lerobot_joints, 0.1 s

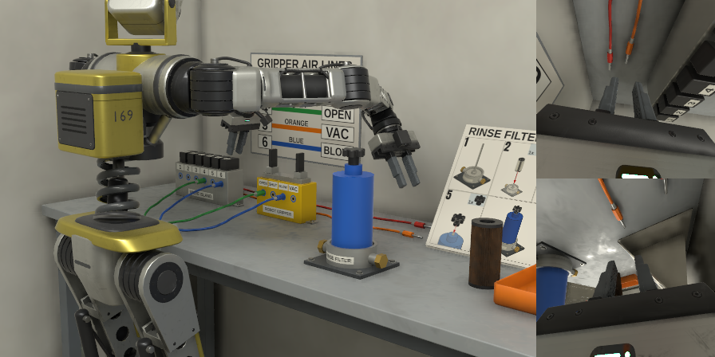R joints 90 23 -106 53 -106 102 -47, 559 -318 133, -14 -56 -82, 97 -24 0, 29. L joints 83 28 -83 50 64 -95 107, 600 330 133, 2 34 -94, -100 7 0, 24. Torso joints 464. Base. Camera -928 -1357 475, 69 70 -18, 71 -70 0
{"right_j1.pos": 90.1, "right_j2.pos": 23.0, "right_j3.pos": -106.0, "right_j4.pos": 53.0, "right_j5.pos": -105.6, "right_j6.pos": 101.7, "right_j7.pos": -46.7, "right_grip.pos": 27, "left_j1.pos": 83.0, "left_j2.pos": 28.0, "left_j3.pos": -82.9, "left_j4.pos": 49.5, "left_j5.pos": 63.9, "left_j6.pos": -95.1, "left_j7.pos": 106.7, "left_grip.pos": 22, "t1.pos": 464.4, "forward.pos": 0.0, "left.pos": 0.0, "turn_left.pos": 0.0}

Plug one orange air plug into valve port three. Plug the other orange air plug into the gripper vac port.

{"right_j1.pos": 86.5, "right_j2.pos": 21.8, "right_j3.pos": -106.6, "right_j4.pos": 50.5, "right_j5.pos": -106.5, "right_j6.pos": 98.3, "right_j7.pos": -46.2, "right_grip.pos": 27, "left_j1.pos": 79.5, "left_j2.pos": 27.2, "left_j3.pos": -82.8, "left_j4.pos": 47.9, "left_j5.pos": 62.5, "left_j6.pos": -91.5, "left_j7.pos": 107.1, "left_grip.pos": 22, "t1.pos": 464.5, "forward.pos": -0.2, "left.pos": 0.0, "turn_left.pos": 0.0}
